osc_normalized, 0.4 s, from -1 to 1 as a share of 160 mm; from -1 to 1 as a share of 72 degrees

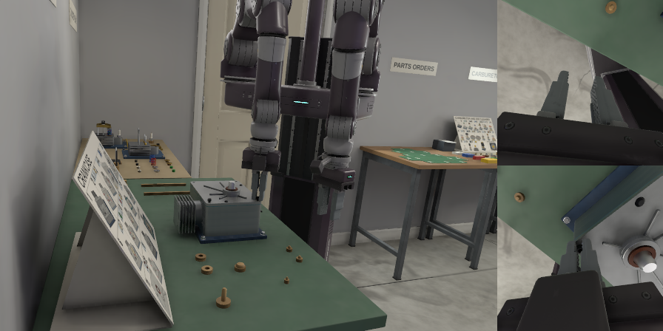R 291 36 117, -1 0 -100, 35 -94 0, 8. L 244 219 101, 0 0 -100, -39 -92 0, 32. Base. Camera 1172 485 426, -85 -47 -23, -50 86 8

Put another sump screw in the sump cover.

[-0.002, 0.003, -0.012, 0.000, 0.000, 0.000, 1.00, -0.001, -0.002, 0.001, 0.000, 0.000, 0.000, 0.31, 0.000, 0.000, 0.000]
